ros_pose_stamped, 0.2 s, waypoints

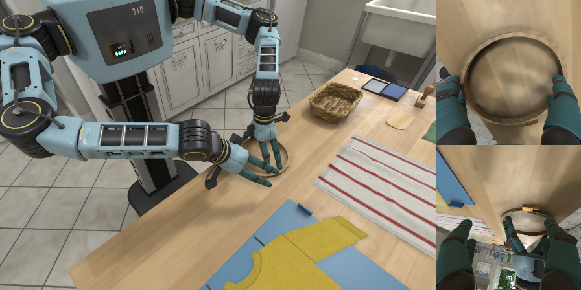R 570 38 80, 17 64 -75, -98 4 -20, 112, tips 19 -66 131, 19 66 131, -19 66 131, -19 -66 131. L 520 145 10, 5 -2 -100, 94 -32 6, 112, tips 20 77 127, 19 -80 124, -19 -80 125, -19 76 126. Camera 815 -283 569, -53 45 -71, 68 74 -4
right_pose: {position: {x: 0.5700, y: 0.0384, z: 0.0797}, orientation: {x: -0.673, y: 0.649, z: 0.170, w: 0.311}}
right_gripper: {position: 0.1117}
right_thumb: {thumb_x: 0.0186, thumb_y: -0.0659, thumb_z: 0.1311}
right_index: {index_x: 0.0186, index_y: 0.0658, index_z: 0.1312}
right_middle: {middle_x: -0.0186, middle_y: 0.0657, middle_z: 0.1312}
right_ring: {ring_x: -0.0186, ring_y: -0.0657, ring_z: 0.1312}
left_pose: {position: {x: 0.5198, y: 0.1454, z: 0.0103}, orientation: {x: 0.814, y: 0.581, z: 0.016, w: 0.024}}
left_gripper: {position: 0.1117}
left_thumb: {thumb_x: 0.0197, thumb_y: 0.0769, thumb_z: 0.1266}
left_index: {index_x: 0.0186, index_y: -0.0797, index_z: 0.1239}
left_middle: {middle_x: -0.0186, middle_y: -0.0798, middle_z: 0.1245}
left_ring: {ring_x: -0.0186, ring_y: 0.0759, ring_z: 0.1264}

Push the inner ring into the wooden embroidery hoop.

right_pose: {position: {x: 0.5709, y: 0.0382, z: 0.0788}, orientation: {x: -0.673, y: 0.650, z: 0.171, w: 0.310}}
right_index: {index_x: 0.0186, index_y: 0.0657, index_z: 0.1312}
left_pose: {position: {x: 0.5211, y: 0.1456, z: 0.0155}, orientation: {x: 0.814, y: 0.581, z: 0.011, w: 0.019}}
left_thumb: {thumb_x: 0.0197, thumb_y: 0.0745, thumb_z: 0.1280}
left_index: {index_x: 0.0186, index_y: -0.0776, index_z: 0.1250}
left_middle: {middle_x: -0.0186, middle_y: -0.0759, middle_z: 0.1266}
left_ring: {ring_x: -0.0186, ring_y: 0.0711, ring_z: 0.1294}
